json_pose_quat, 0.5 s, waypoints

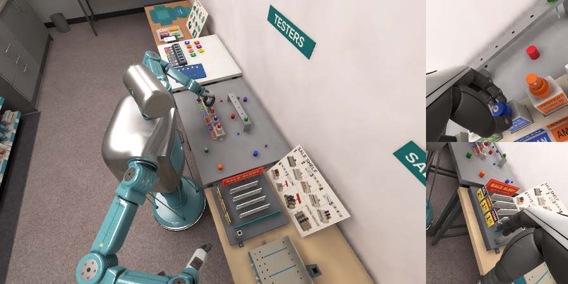R 280 -484 188, 0 0 -100, 51 86 0, 96, tips 15 -12 123, 21 106 124, 4 106 125. L 271 488 94, -1 0 -100, -86 -51 1, 20, tips 16 -29 124, 24 -63 125, 6 -64 125. Base. Camera 355 -535 1114, -4 56 -83, 100 4 -2
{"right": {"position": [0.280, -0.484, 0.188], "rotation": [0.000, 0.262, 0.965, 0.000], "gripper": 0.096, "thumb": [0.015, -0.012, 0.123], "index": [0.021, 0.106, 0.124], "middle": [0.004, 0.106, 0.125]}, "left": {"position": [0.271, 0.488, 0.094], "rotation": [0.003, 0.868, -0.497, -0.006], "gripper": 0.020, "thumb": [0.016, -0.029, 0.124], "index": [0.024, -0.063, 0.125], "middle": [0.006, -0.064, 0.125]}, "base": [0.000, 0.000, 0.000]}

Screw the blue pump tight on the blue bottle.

{"left": {"position": [0.272, 0.490, 0.094], "rotation": [-0.001, 0.778, -0.629, -0.001], "gripper": 0.004, "thumb": [0.016, -0.042, 0.121], "index": [0.023, -0.056, 0.123], "middle": [0.006, -0.055, 0.122]}}
